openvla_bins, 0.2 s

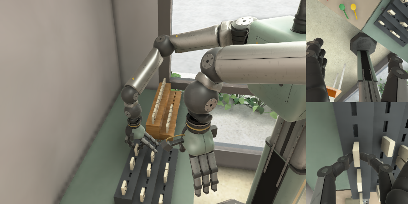R -82 223 1228, 3 81 59, 98 9 -17, 8, tips 0 -15 145, 23 102 130, 0 11 147, -23 102 130. L 113 179 686, 3 81 58, -31 -54 78, 126, tips 0 76 145, 23 -74 147, 0 -74 147, -23 -74 147. Base. Camera 1796, -2 -81 -58

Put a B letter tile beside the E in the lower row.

128 119 121 128 128 128 0 128 134 125 128 126 130 128 120 123 128 125 130 128 128 128 128 128 128 255 128 128 128 128 128 128 128 128 128 128 128 128 128 128 128
